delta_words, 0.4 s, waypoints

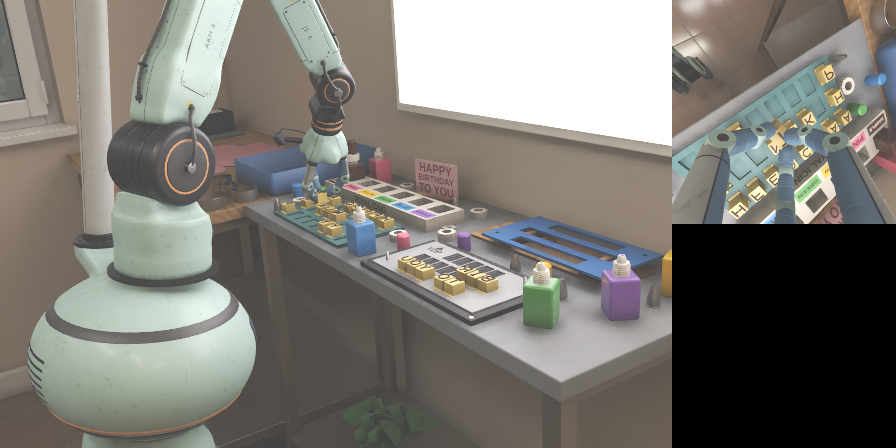R -71 392 1422, -19 92 35, 54 -20 82, 16, tips 0 -20 146, 7 4 142, -15 12 146. Base. Camera 471, -3 31 95, 100 9 0

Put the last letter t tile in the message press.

R right 71 up 9 near 72 tipnear 1 close 15t500507497i500500500m506488495 B500500500
